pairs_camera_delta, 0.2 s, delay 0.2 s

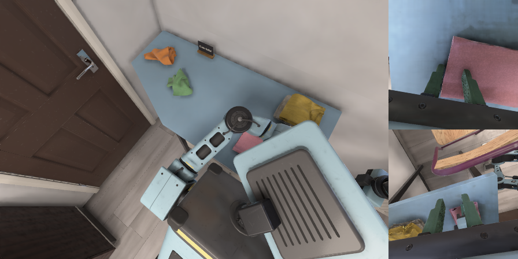R 560 209 670, -4 28 96, -65 72 -24, 31. L 434 179 860, 2 32 95, -81 -55 20, 32. Base. Camera 1746, -10 -38 -92

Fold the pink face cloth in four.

R: position x=+0 y=+0 z=+0 | L: position x=+0 y=+2 z=+7 | base forward=+0 left=+0 turn_left=+0.0
